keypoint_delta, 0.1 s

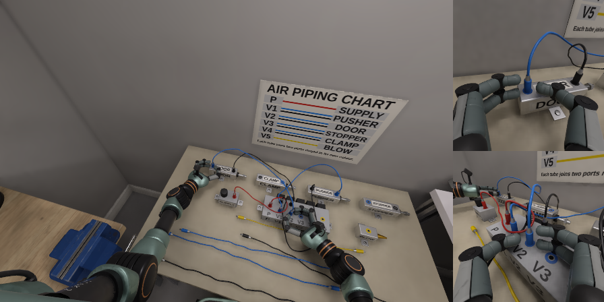R 245 714 321, -48 20 86, 87 -1 49, 21, tips 0 -20 130, 12 19 131, -12 19 130. L -61 714 548, 51 20 84, 86 0 -52, 22, tips 0 20 130, 12 -19 131, -12 -20 130. Base. Camera 770, 0 75 66, 100 0 0

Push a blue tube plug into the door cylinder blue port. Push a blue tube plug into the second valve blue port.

R511492485496503498504504502t500500500i500500501m500507502 L492485484504504497496505501t500500500i500499500m500497502 B500500500
